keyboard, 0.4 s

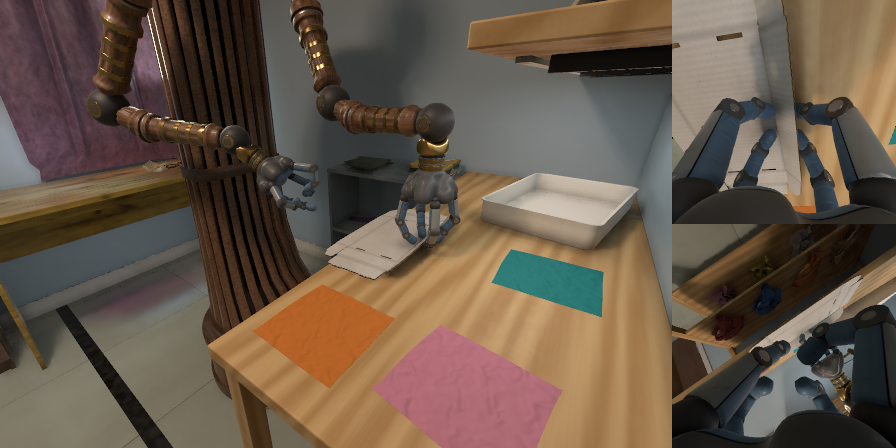R -82 300 833, 74 64 -22, 61 -77 -19, 15, tips 0 0 179, 34 0 132, 0 35 132, -34 0 132. L 217 355 716, 0 100 1, 100 0 -2, 41, tips 0 30 179, 30 0 178, 0 -30 179, -30 0 179. Base. Camera 1178, -1 40 92, 100 4 0

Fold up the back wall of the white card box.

R> x1 L> r2 z50 thumb 0 23 0 index 24 -1 0 middle 0 -23 0 ring -23 1 1
